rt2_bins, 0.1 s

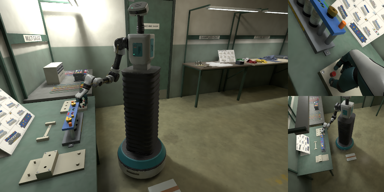R 411 -358 37, 0 0 -100, 92 -38 0, 13, tips 15 27 124, 15 67 126, 7 43 74, -10 40 66, -22 39 59. Base. Camera 1258 470 555, -87 -31 -38, -33 94 0

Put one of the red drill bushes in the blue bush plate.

0 128 128 128 128 128 128 243 128 128 128 128 128 128 128 128 128 128 128 128 128 128 128 128 128 128
